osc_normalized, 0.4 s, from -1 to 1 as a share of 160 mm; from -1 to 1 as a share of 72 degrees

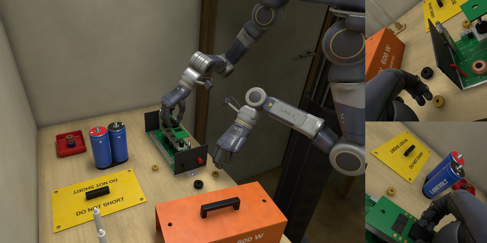R 459 -63 128, 0 0 -100, 95 30 0, 16, tips 15 30 124, 23 62 125, 7 62 125, -10 43 56, -22 41 51. L 304 98 56, 0 0 -100, -85 -53 0, 37, tips 15 -20 124, 23 -73 125, 6 -73 125, -10 -40 66, -22 -39 60. Base. Camera 566 731 611, -15 -84 -51, -99 16 3

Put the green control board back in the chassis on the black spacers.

[-0.001, 0.004, -0.046, 0.000, 0.000, 0.000, 0.96, 0.000, 0.000, 0.000, 0.000, 0.000, 0.000, 0.000, 0.000, 0.000, 0.000, 0.000, 0.000, 0.000, 0.000, 0.000, 0.000, 0.000, 0.000, 0.000, 0.000, 0.000, 0.21, 0.000, 0.000, 0.000, 0.000, 0.000, 0.000, 0.000, 0.000, 0.000, 0.000, 0.000, 0.000, 0.000, 0.000, 0.000, 0.000, 0.000, 0.000]
